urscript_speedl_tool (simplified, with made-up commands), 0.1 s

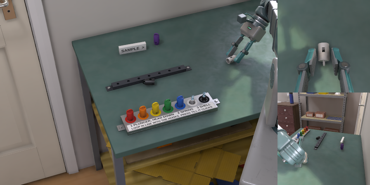R 295 1039 1327, -59 71 -38, -53 0 85, 29. Base. Camera 1059, -3 67 74, 100 5 0

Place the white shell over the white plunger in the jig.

speedl(in_tool([0.000, 0.000, 0.000, 0.00, 0.00, 0.00]), a=5)
rq_move(255)
set_base([0.000, 0.000, 0.00])
